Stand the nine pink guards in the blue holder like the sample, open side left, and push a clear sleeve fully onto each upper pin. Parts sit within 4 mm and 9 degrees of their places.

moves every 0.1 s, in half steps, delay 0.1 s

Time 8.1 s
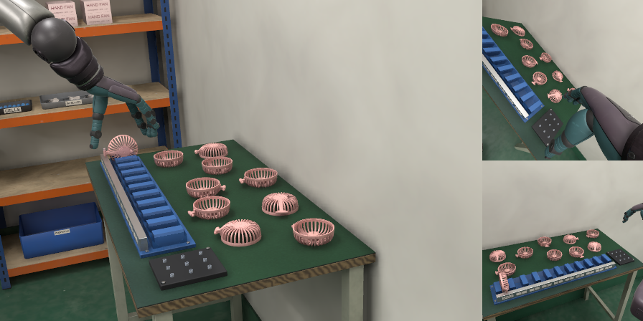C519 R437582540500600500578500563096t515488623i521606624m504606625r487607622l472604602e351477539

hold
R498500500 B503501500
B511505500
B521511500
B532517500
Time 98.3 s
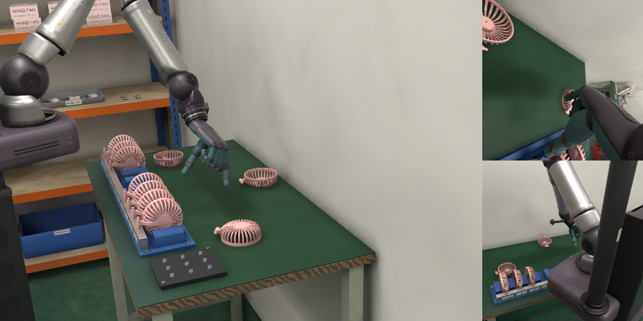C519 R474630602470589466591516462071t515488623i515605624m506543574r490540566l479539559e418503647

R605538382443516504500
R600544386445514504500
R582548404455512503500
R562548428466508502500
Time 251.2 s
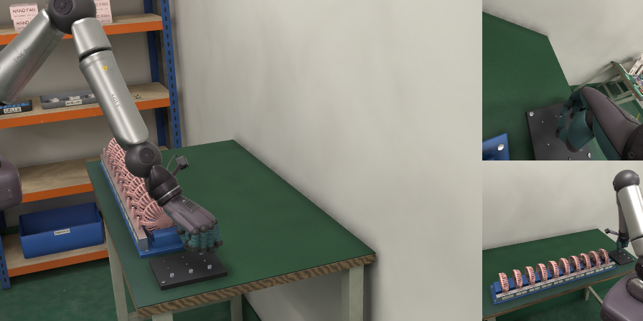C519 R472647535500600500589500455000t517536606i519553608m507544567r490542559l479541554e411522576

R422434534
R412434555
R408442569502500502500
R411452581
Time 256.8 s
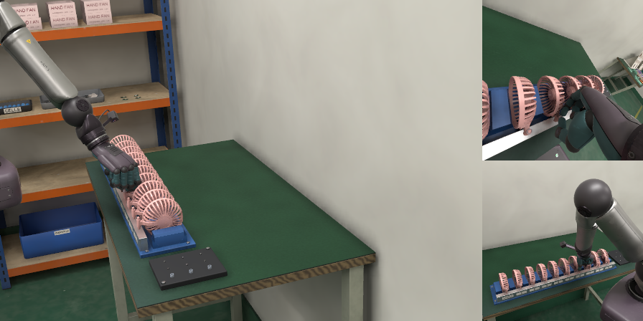C519 R420639608497600504589505455000t517535606i519553608m507544567r490542559l479541554e343516628

hold
Rt500502499i500499499
Rt500500501i500500501l500501500
Rt500498500i500502500
Rt500495500i499504500
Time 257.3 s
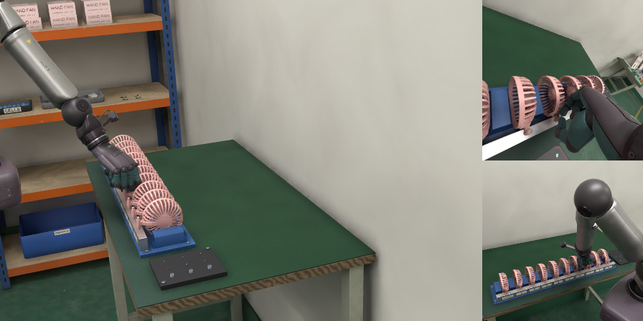C519 R420639608497600504589505455000t517535606i519553608m507544567r490542559l479540554e343516628

Rt500493501i499509499m500500502r500500502l500500501
Rt500496501i499509500m500501503r500498503l501498503
Rt500501500i499505500m500501504r500498504
Rm500500505r500498503l501499504
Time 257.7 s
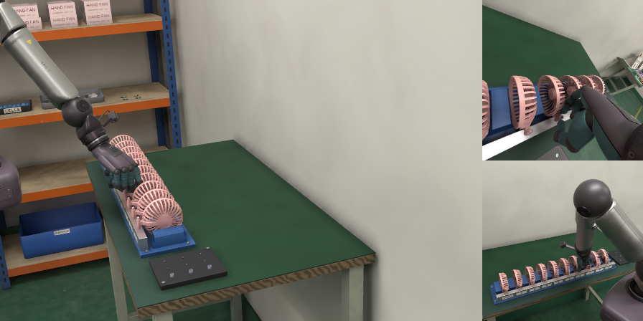C519 R420640608497600504589505455008t517529607i518561607m507544568r490541560l478540555e344517628

Rr500500502l500500503
Rm500499503r500500502l500500502
R498492496r500500502l500500501
R497480492r500500502
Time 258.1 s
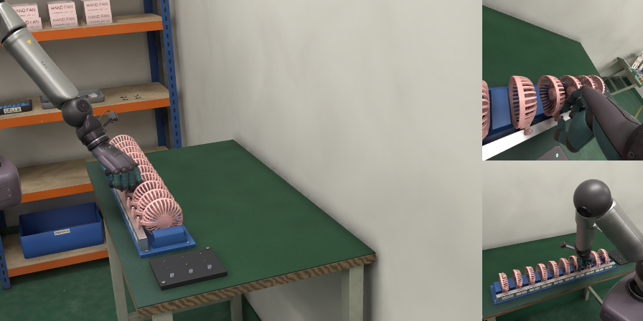C519 R420640608497600504589505455006t517532606i518562608m507544573r490540564l479539559e344517628

R497468468
R504460426500498498500
R516460389
R526468364
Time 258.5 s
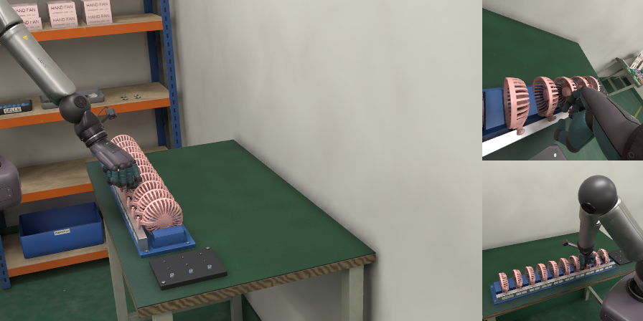C519 R420636604497600504589504455006t517532606i518563608m507543574r490540566l479539559e343513624

R535480355498500498500
R544488352
R548494352
R551498355498500498500
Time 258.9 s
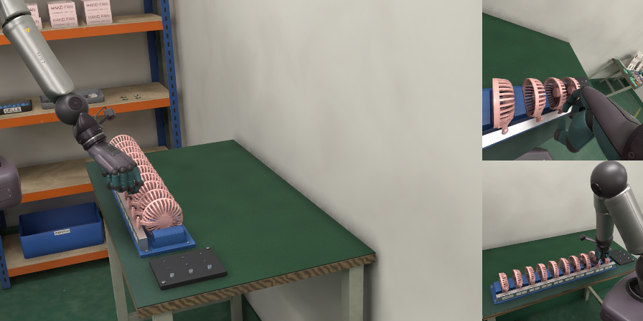C519 R425632582498600503590504456006t517532606i518563608m507543574r490540566l479539559e357506614

R555502355e618494410
R557506355498500498500e614502405
R559512355
R561518358498500498500
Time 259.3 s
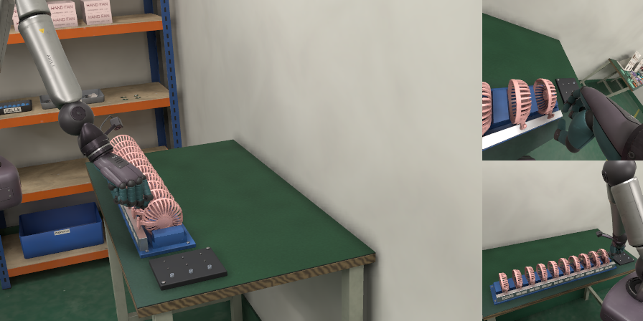C519 R434632559498600502590503456006t517532606i518563608m507543574r490540566l479539559e377504599

R563526360
R566534364
R569546375498502498500
R574562387e602576428
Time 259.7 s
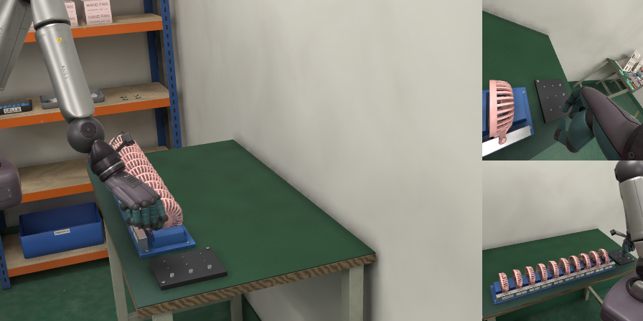C519 R445636537499600502590502456006t517532606i518563608m507543574r490540566l479539559e394508582

R567572413498500498500
R554574443
R535564473
R517548490
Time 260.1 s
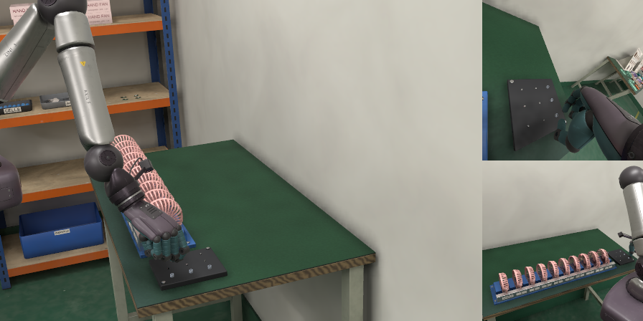C519 R456646522499600501590501456006t517532606i518563608m507543574r490540566l479539559e409520572

R504530496
hold
R498504500
hold
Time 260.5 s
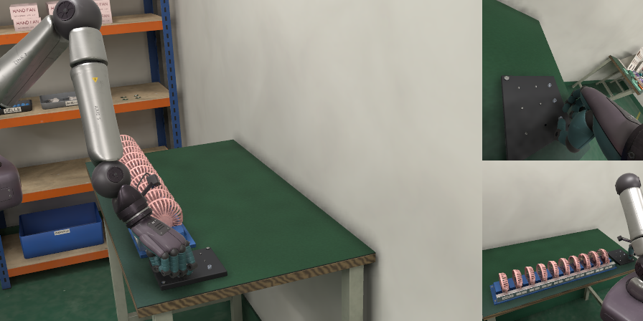C519 R459653520500600501590501456006t517532606i518563608m507543574r490540566l479539559e414527572

hold
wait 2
R496498502
hold
hold
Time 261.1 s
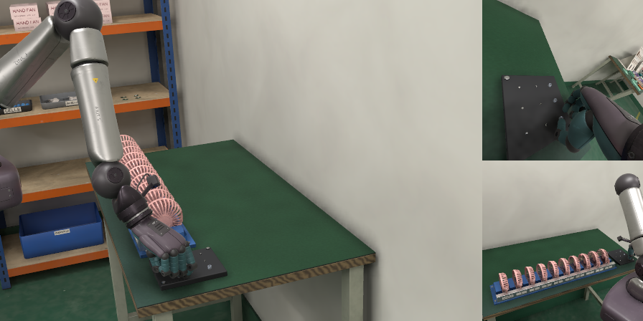C519 R458653521500600501590501456006t517532606i518563608m507543574r490540566l479539559e414527572

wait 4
Rt500504500i500495500
R498498500498502500500
hold
Rt500502500i500495500
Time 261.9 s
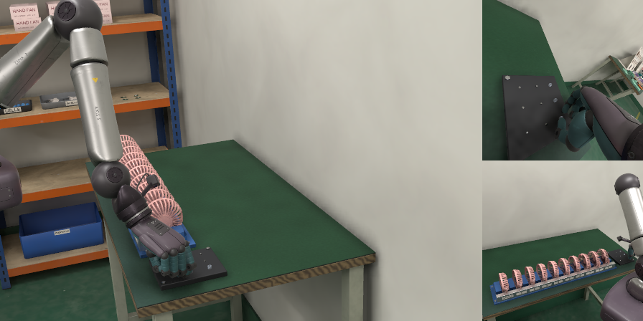C519 R458653521500600500590500456002t517535606i518559608m507543574r490540566l479539559e414527573

Ri500495500
R498500500t500497500
Rt500498500i500499500
Rt501502499i501498499m499500499r500500499l500500499
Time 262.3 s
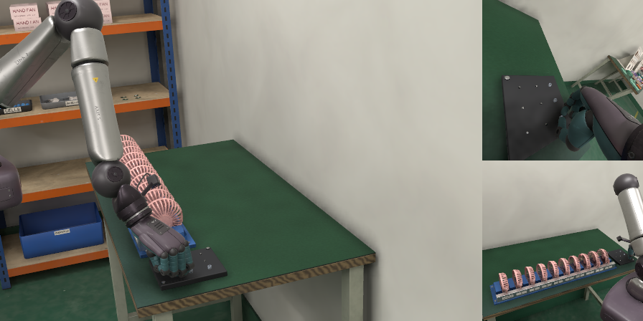C519 R458653521500600500589500455000t517536606i519554608m507543574r490540566l479539559e414527574

Ri501497498m500500497r500500497l501500498
Rt500504500i500497500m500500501r500500501l500500501
Rt500501499i500498499m500500501r500500501l500500501
Rt500502498i500497498m500500499r500501499l500501499
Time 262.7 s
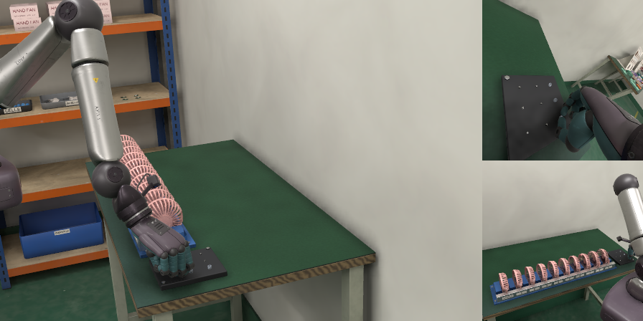C519 R458653521500600500589500455000t518536606i519554608m507543572r490540564l479539558e414527574

Rm500500497r500500497l501500497
Rt501504499i501496498m500500497l501500497
Rm500500497r500500497l500500498
Rt500504499m500500497l500501498
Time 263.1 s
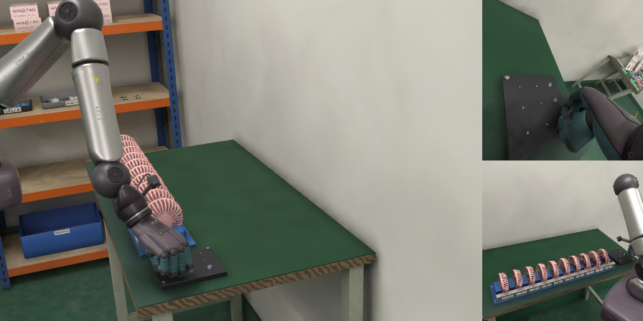C519 R458653521500600500589500455000t517535606i519553608m507543571r490540563l479539557e414527574

Rl501499500
Rl501499500
Rl501499500
Rl501499500
